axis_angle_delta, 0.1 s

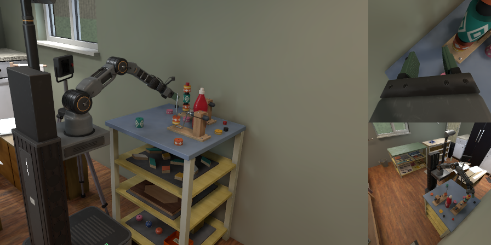R 766 -70 1014, 68 -51 -52, -59 -81 1, 53. Base. Camera -695 -1289 1527, 74 58 -35, 63 -78 6

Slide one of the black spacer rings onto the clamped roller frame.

position: 2.8 1.8 -1.3; rotation: 0.05 0.01 1.00 9.5
